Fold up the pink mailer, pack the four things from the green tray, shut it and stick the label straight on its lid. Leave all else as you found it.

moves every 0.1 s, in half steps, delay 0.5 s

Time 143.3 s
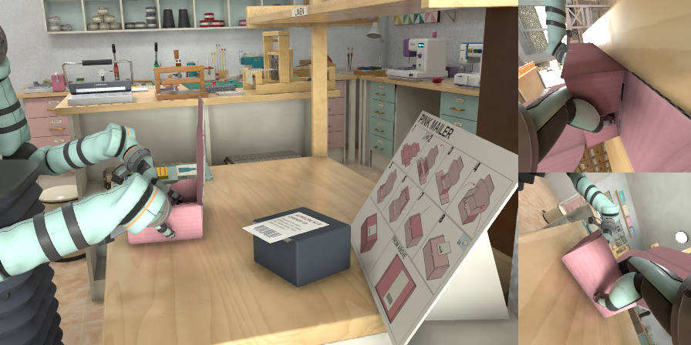C515 R456586467524584548486454588014t512529603i517555604m503556606e384570404 L450587516575566509483507598000t513466604i517456605m504457606e347570557

R500496498513500501500t504521491i500490496m501490495
Rt504524489i500488496m501489495
Rt505527487i500486495m501488494
Rt504522490i500490497m500490495
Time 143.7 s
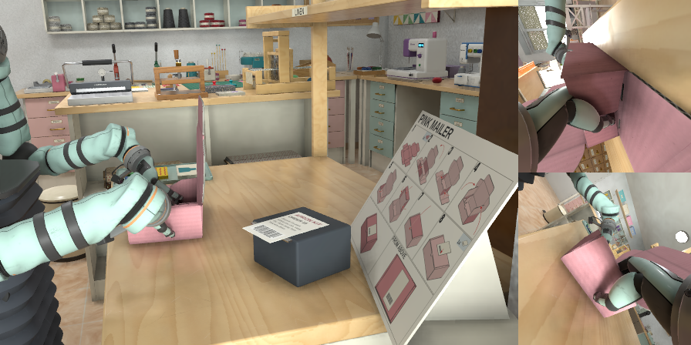C515 R456586467524585548486454588014t512529603i517555604m503556605e384570404 L450587516575566509483507598000t513466604i517456605m504457606e347570557

Rt504518493i499493498m500492496
Ri499493498
hold
Rt504521491i500490497m500490495
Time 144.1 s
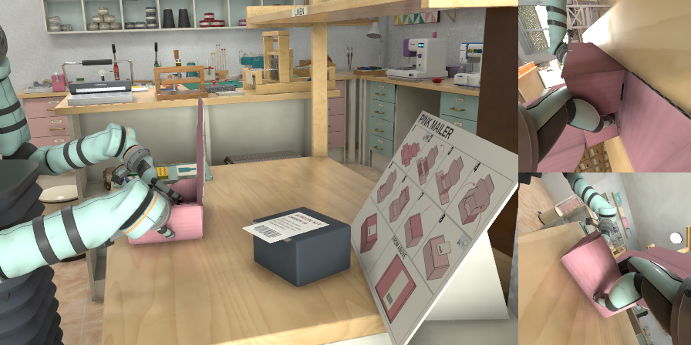C515 R456586467523583551487450586014t512528603i518554604m504555605e383570404 L450587516575566509483507598000t513466604i518456605m504457606e347570557

R498494500504498501500t504525489i500488496m500489495
Rt505527486i499486495m500488494
Rt504522490i499490497m500490495
Rt504518493i499493498m500492496
Rt504522491i500491498m500491496
R498496499508500500500t505526487i500488496m501489494
R498496499513500501500t505528486i500487495
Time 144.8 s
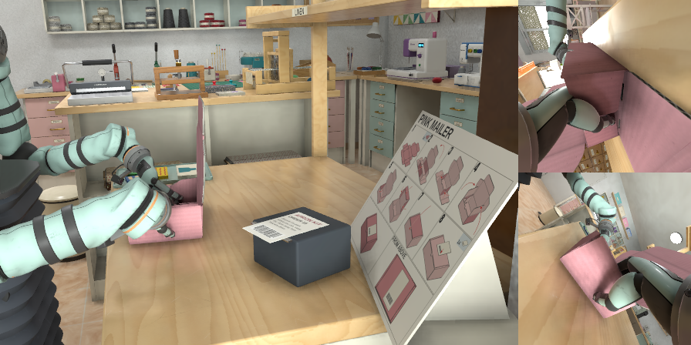C515 R456586467523583551487450586014t512528603i518554604m504555605e383570404 L450587516575566509483507598000t513466604i518456605m504457606e347570557

R498496499513500501500t505526488i500488496m500489495
Rt504519493i500494499m500492497
R498494499506498500500i499495499
Rt504520492
Rt505522491i499493498m500492496
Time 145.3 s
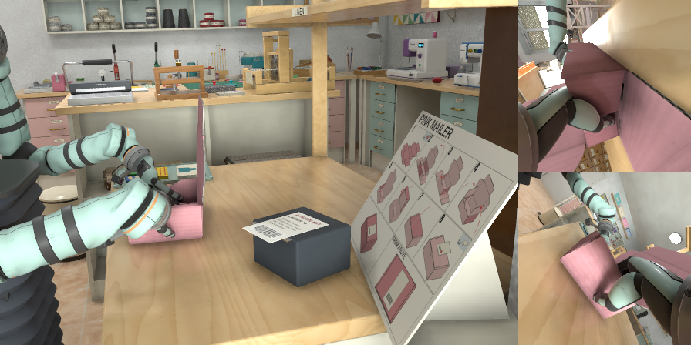C515 R456586467523582552487449585014t512528603i517554604m503555605e383571404 L450587516575566509483507598000t513466604i518456605m504457606e347570557

R498496500500498498500t504514495i500497500m500494497
R499496502485498498500t503510497i500501500m500496497
R498496507474498496500t503506498i500503501m500497498
R498498509470498495500t502504499e516496500
